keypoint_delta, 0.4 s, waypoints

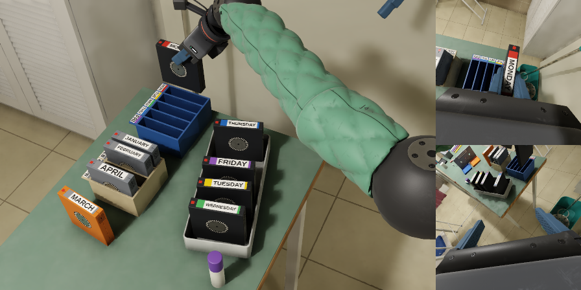R 264 615 913, -67 65 -36, -35 16 92, 110. L -123 699 872, -59 74 33, 48 0 88, 22. Camera 887, -5 75 66, 100 7 0

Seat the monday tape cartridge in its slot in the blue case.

R500500500500500500500500500 L501541500489500482510500520
